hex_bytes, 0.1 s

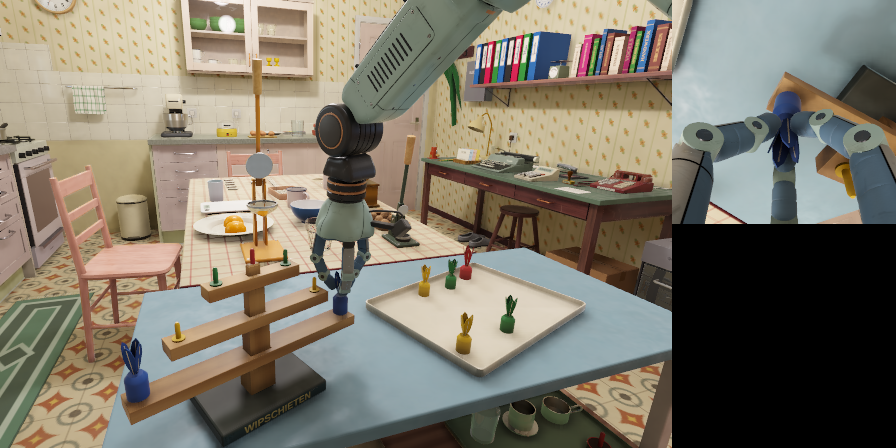R 15 281 597, -2 100 8, -78 3 -62, 10, tips 0 -11 145, 11 8 146, -13 8 146. Base. Camera 1177, 0 29 96, 100 -2 0

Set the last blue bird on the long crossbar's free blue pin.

7FF7FF7ED800800800E238007DD8038148138047EA80F803800800800
